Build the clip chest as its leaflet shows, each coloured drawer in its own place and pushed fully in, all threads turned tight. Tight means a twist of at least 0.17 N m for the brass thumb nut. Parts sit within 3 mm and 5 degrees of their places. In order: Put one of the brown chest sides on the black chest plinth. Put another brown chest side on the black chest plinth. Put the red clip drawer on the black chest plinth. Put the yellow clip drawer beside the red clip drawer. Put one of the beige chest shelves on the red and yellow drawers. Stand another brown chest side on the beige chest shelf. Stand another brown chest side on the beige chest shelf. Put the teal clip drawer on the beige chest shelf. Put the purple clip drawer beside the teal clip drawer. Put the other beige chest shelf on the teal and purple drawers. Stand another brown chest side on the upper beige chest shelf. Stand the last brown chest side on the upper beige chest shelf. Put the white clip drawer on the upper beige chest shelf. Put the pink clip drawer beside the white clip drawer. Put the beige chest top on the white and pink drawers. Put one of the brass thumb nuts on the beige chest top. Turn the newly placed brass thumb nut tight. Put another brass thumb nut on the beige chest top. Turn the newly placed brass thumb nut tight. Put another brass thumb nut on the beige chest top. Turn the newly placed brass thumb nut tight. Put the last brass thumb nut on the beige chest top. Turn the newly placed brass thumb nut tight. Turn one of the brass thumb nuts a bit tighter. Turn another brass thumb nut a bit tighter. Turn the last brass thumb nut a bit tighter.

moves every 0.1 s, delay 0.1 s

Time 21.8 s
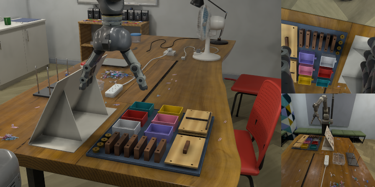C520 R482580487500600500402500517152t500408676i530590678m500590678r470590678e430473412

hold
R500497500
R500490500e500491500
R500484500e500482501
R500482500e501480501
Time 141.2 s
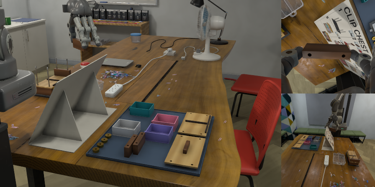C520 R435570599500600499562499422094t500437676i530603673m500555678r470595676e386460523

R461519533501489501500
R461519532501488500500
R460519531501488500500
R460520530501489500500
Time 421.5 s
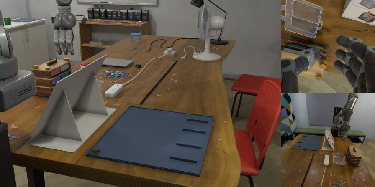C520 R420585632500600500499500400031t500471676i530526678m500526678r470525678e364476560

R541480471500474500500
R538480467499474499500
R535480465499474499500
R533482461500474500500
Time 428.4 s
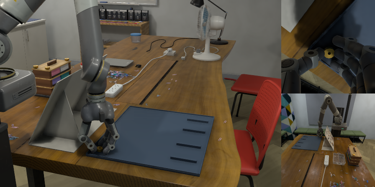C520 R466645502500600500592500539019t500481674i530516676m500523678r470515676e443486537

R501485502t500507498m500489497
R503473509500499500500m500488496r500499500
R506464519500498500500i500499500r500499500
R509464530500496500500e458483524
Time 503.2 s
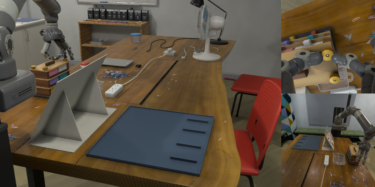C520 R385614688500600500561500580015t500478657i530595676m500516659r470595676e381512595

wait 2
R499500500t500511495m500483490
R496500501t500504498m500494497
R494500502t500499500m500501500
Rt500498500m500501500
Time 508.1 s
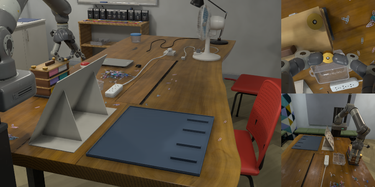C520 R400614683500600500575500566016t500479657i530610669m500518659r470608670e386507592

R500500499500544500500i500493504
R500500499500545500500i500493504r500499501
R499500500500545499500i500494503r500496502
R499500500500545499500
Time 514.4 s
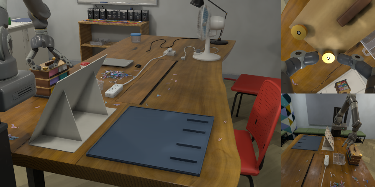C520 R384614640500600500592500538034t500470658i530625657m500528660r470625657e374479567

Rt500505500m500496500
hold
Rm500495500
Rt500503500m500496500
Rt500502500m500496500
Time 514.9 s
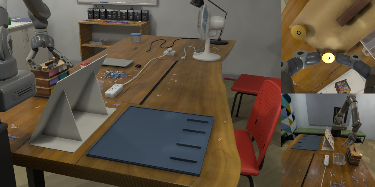C520 R384614640500600500592500538025t500475658i530625657m500523660r470625657e374479567

Rt500503500m500496500
Rt500503500m500501500
Rt500499500m500499500
Rt500504497i500499501m500491496r500497503
Rt500509494i500495504m500481490r500495505
Rt500515492i500491507m500475486r500493506
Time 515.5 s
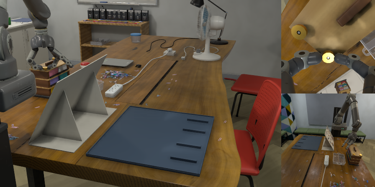C520 R384614640500600500592500538021t500477658i530624658m500521660r470624658e374479567

Rt500514493i500492507r500492506
R499499500500503500500t500514493i500492506m500477487r500492506
R499499500500511500500t500514493i500492506r500492506
R499499500500520500500i500492506r500492505
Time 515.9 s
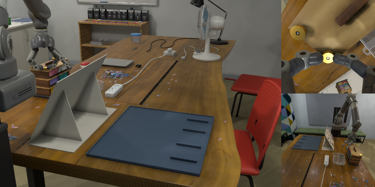C520 R384614640500600500594500534017t500479657i530614666m500519659r470615665e374479567

R499499500500528500500i500492505m500476487r500492505
R499500500500536499500i500494504r500492505
R500500499500541499500i500498501r500492505
R499500499500544500500i500497502r500492505
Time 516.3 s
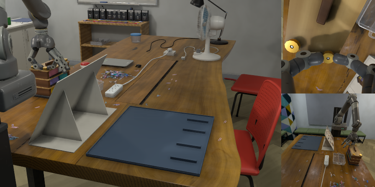C520 R384614640500600500599500487016t500479656i530606672m500519659r470605671e370480568

R499500500500545500500r500493504
R499500500500545499500
R499500500500545499500
R500500500500546499500i500500499
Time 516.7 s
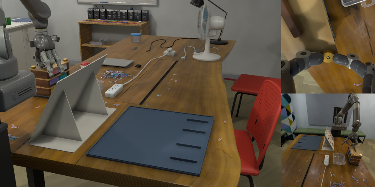C520 R384614640500600500563500422016t500479657i530603673m500519659r470598675e362482567

R500500500500546499500
R499501500499546500500i500500499m500476486r500499500
R499501500499546500500i500496502
R502501501500538499500i500493503r500499500
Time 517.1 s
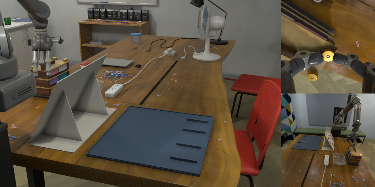C520 R382614640499600500498500400016t500479657i530602673m500518659r470596676e353485568

R504501500500521499500r500498501
R505501499499510500500
R505501499499506500500i500498501
R505501499500506500500
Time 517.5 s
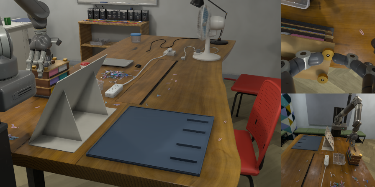C520 R382614640500600500477500403016t500479657i530596676m500519659r470595676e350486568

R505501499500506500500
R504501499499505500500
hold
hold
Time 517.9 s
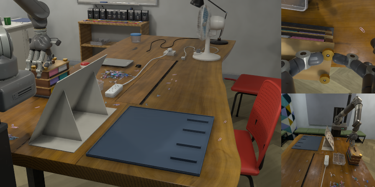C520 R382614640500600501470501404016t500479657i530595676m500519660r470595677e349486568

R501500500500500500500
hold
R501500500
hold
Rt500512494m500478487
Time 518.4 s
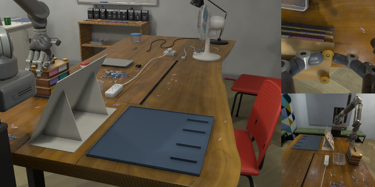C520 R382614640500600501471501404016t500479657i530595676m500519660r470595677e349486568

R502500500499501500500t500505498m500489495
R504500499t500499500m500499500
R505500499t500498500m500501500
R504501500499501500500t500497500m500503500
Rt500496500m500503500
Rt500490501i500511494m500509500r500511494
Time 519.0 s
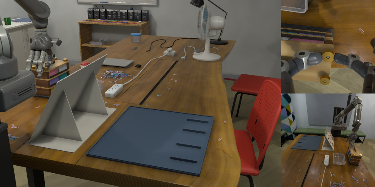C520 R384614640500600500470500405022t500476657i530595676m500521660r470595677e349486568

Rt500485504i500519489m500520505r500517491
Rt500483513i500520488m500526518r500523486
Rt500474518i500519487m500522516
Rt500475516m500513510r500511491
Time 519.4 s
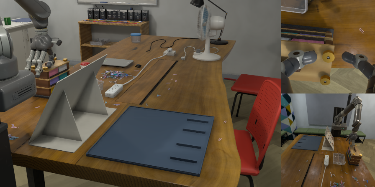C520 R384613640500600501470500405058t500466664i530615664m500547675r470616665e350486568

Rt500471512i500509493m500508503r500508493
Rt500470508
Rt500471504r500505496
Rt500472501i500501499
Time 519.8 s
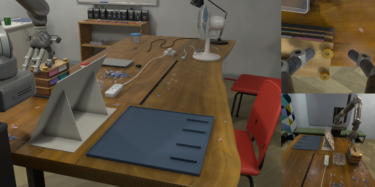C520 R384611640501600503470503405076t500455674i530624657m500555678r470624658e349484566

Rt500476499
Rt500479499
R500512501495500501500t500484500
hold
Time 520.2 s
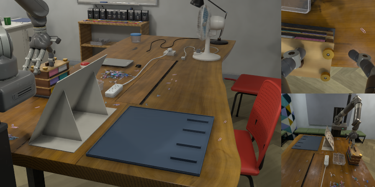C520 R384612640501600505470505405094t500437673i530624657m500555678r470625657e349484565

Rt500492501
R500509500t500495502
Rt500497502
Rt500499502
R500505501t500501502
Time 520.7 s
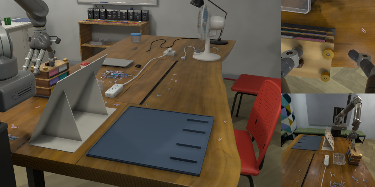C520 R384612640501600505469505405097t500435674i530624657m500555678r470625657e349484565

R500500501t500502502
R500492500t500504502
R500483500t500505501
R499476503498491501500t500505500
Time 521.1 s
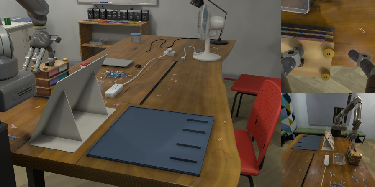C520 R384609640501600501470502405094t500437677i530624657m500555678r470625657e350483564

R496476507499480500500t500504499
R493482512499470500500
R490489515499463500500
R489494517499459500500
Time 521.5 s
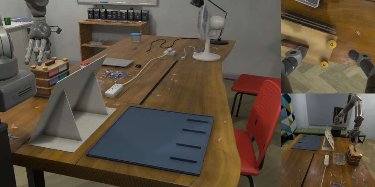C520 R381599644500600500505500400090t500442676i530624657m500555678r470625657e354481563

R489495517500458500500
R490494516500459501500
R490493516500459501500
R490494516500459500500
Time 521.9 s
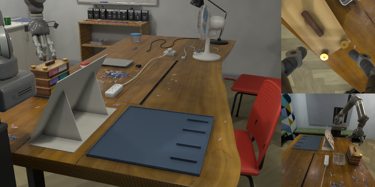C520 R377597651500600500564500423090t500442676i530624657m500555678r470625657e359482567

R489494516500459500500
R489494516500459501500
R490494517501459501500
R491494516501459501500
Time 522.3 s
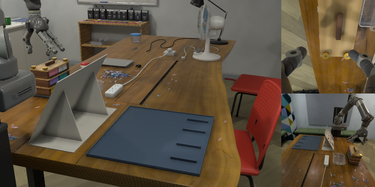C520 R372594659500600499597500477090t500442676i530624657m500555678r470625657e363483570

R490494516500459500500
R490494516500459500500
R489494516500459501500
R491494515500461501500
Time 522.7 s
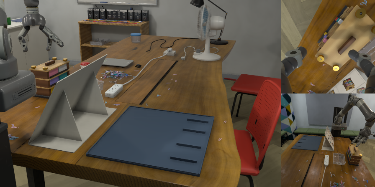C520 R367591666500600500592500540090t500442676i530624657m500555678r470625657e367487575

R492495514500464500500
R493496511500472500500
R495497507500482500500
R498499503501491500500
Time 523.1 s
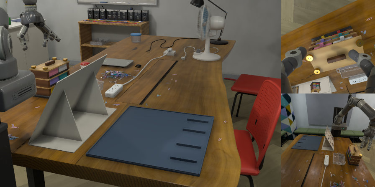C520 R364589671500600499565500576090t500442676i530624657m500555678r470625657e369489578

hold
hold
hold
hold
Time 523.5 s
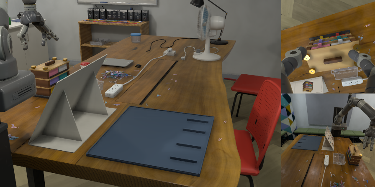C520 R364589672500600500558500581090t500442676i530624657m500555678r470625657e369489578

hold
hold
hold
hold
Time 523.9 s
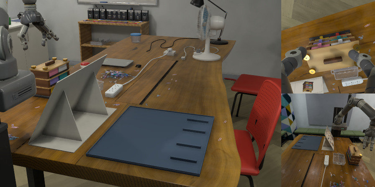C520 R364589672500600500558499581090t500442676i530624657m500555678r470625657e369489578

hold
hold
hold
hold
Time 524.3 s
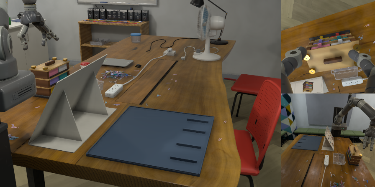C520 R364589672500600500558499581090t500442676i530624657m500555678r470625657e369489578

done
